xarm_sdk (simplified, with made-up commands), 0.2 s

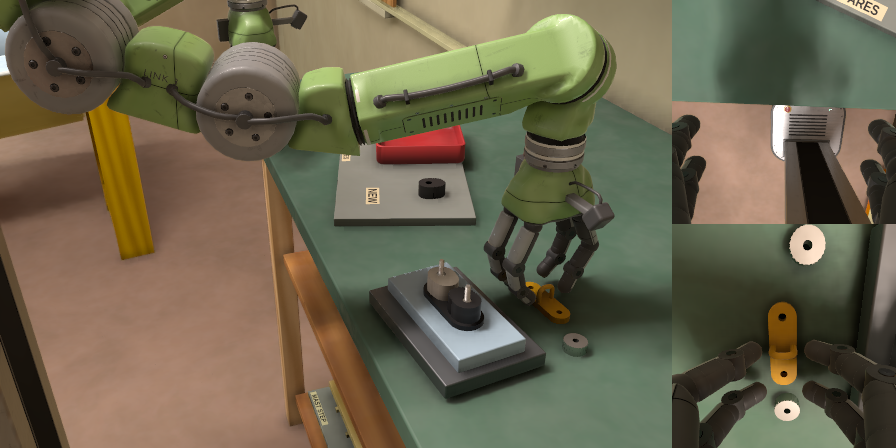R 570 -355 26, 0 0 -100, -100 -9 0, 34, tips 18 -25 147, 18 25 147, -18 24 147, -18 -24 147. L 356 154 96, 0 0 -100, 0 -100 0, 126, tips 18 74 147, 18 -74 147, -18 -74 147, -18 74 147. Base. Camera 168 -927 491, 24 83 -50, 95 -30 -3
right.set_servo_cartesian([570.1, -354.6, 25.7, -179.9, 0.1, -84.8])
right.set_gripper_position(228)
right.move_thumb(18.4, -24.8, 146.6)
right.move_index(18.4, 25.1, 146.8)
right.move_middle(-18.4, 24.5, 146.8)
right.move_ring(-18.4, -24.5, 146.8)
left.set_servo_cartesian([356.4, 154.4, 95.8, 180.0, 0.1, 0.0])
left.set_gripper_position(850)
left.move_thumb(18.4, 74.0, 146.6)
left.move_index(18.4, -74.1, 146.5)
left.move_middle(-18.4, -74.1, 146.5)
left.move_ring(-18.4, 74.1, 146.5)
base.move(0.0, 0.0, 0.0)

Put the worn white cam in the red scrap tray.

right.set_servo_cartesian([569.2, -355.1, 39.7, -179.9, 0.1, -84.8])
right.set_gripper_position(252)
right.move_thumb(18.4, -26.8, 146.6)
right.move_index(18.4, 26.1, 146.8)
right.move_middle(-18.4, 27.3, 146.7)
right.move_ring(-18.4, -27.3, 146.7)
left.set_servo_cartesian([356.3, 154.3, 95.8, 179.9, 0.1, 0.0])
base.move(-0.1, 0.0, 0.0)
